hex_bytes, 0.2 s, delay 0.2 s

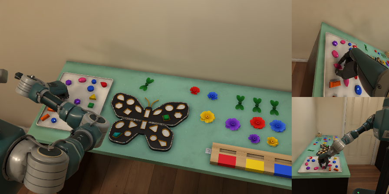R -418 1167 998, 2 100 3, 67 -4 75, 9, tips 15 29 125, 15 64 126, 6 43 74, -10 40 66, -21 39 59. Base. Camera 1967, -3 76 65, 100 4 0

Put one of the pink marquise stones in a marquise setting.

80080080080480080DFFF80182B7ED8067D37EE8018007F2800800800800800800800800800
